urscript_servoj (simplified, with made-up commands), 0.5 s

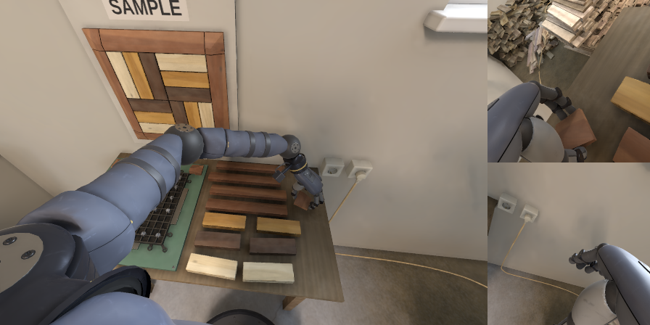R joints 102 95 -69 134 -91 86 -141, 381 -361 385, 0 0 -100, 100 0 0, 96, tips 15 -12 123, 21 106 124, 4 106 125, -13 107 122, -28 104 102. L joints 73 17 -98 63 114 -52 -65, 556 -6 51, 1 3 -100, 14 99 3, 45, tips 15 -17 124, 24 -78 125, 6 -77 125, -9 -40 60, -21 -39 54. Torso joints 763. Base. Head 24 47. Camera 123 31 655, 62 28 -73, 41 -91 0
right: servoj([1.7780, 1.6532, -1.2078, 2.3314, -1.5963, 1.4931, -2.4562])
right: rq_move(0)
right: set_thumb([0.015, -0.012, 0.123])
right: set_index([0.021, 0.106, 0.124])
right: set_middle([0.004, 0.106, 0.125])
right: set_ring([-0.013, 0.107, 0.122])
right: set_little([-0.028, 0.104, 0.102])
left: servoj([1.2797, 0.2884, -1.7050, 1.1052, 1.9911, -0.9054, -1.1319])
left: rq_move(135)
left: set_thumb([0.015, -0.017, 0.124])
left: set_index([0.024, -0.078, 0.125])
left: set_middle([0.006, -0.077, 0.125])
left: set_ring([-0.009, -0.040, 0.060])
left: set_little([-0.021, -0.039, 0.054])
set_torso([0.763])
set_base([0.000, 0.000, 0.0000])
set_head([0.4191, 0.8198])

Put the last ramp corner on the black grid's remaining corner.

right: servoj([1.7776, 1.6546, -1.2079, 2.3316, -1.5965, 1.4925, -2.4570])
left: servoj([1.3516, 0.6586, -1.8476, 1.6492, 1.8331, -0.6956, -0.8406])
left: rq_move(174)
left: set_thumb([0.016, -0.024, 0.124])
left: set_index([0.023, -0.075, 0.125])
left: set_middle([0.006, -0.073, 0.125])
left: set_ring([-0.010, -0.041, 0.059])
left: set_little([-0.021, -0.040, 0.054])
